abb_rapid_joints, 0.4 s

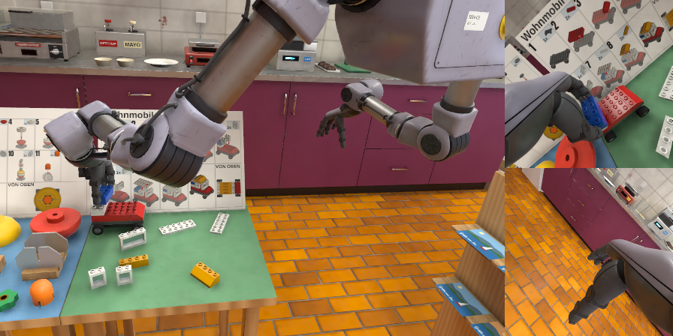R joints 1 9 101 8 -65 2, 491 -317 148, 0 0 -100, 100 0 0, 96, tips 15 -12 123, 26 105 124, 5 106 125, -16 106 122, -40 102 103. L joints 8 34 78 58 -60 -43, 490 459 109, -1 -1 -100, -88 48 1, 57, tips 14 -11 125, 24 -83 126, 5 -83 125, -12 -42 56, -28 -39 51. Torso joints 563. Base. Camera -393 584 597, 76 -49 -43, -52 -85 7
T_ROB_R: MoveAbsJ [1.0,8.5,101.3,7.5,-65.3,1.8], vmax, fine, tool0;
T_ROB_R: g_MoveTo 96.0;
T_ROB_R: Set_thumb [15.0,-12.0,123.1];
T_ROB_R: Set_index [25.9,105.4,124.4];
T_ROB_R: Set_middle [5.0,106.3,125.3];
T_ROB_R: Set_ring [-16.1,106.2,121.7];
T_ROB_R: Set_little [-39.7,102.0,103.2];
T_ROB_L: MoveAbsJ [8.3,33.7,77.7,57.6,-59.5,-42.6], vmax, fine, tool0;
T_ROB_L: g_MoveTo 57.1;
T_ROB_L: Set_thumb [14.4,-10.9,124.6];
T_ROB_L: Set_index [23.8,-83.0,125.6];
T_ROB_L: Set_middle [5.0,-83.1,125.2];
T_ROB_L: Set_ring [-11.7,-42.3,56.0];
T_ROB_L: Set_little [-27.5,-39.2,51.4];
Set_torso [563.0];
Set_base [0.0,0.0,0.0];

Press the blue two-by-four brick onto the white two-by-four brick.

T_ROB_R: MoveAbsJ [1.1,8.5,101.3,7.6,-65.3,1.8], vmax, fine, tool0;
T_ROB_L: MoveAbsJ [10.6,31.3,73.5,51.6,-55.3,-36.5], vmax, fine, tool0;
T_ROB_L: g_MoveTo 42.6;
T_ROB_L: Set_thumb [18.1,-52.1,113.5];
T_ROB_L: Set_index [21.8,-61.7,122.7];
T_ROB_L: Set_middle [5.0,-61.6,120.0];
T_ROB_L: Set_ring [-11.5,-42.0,56.5];
T_ROB_L: Set_little [-27.3,-39.2,51.8];
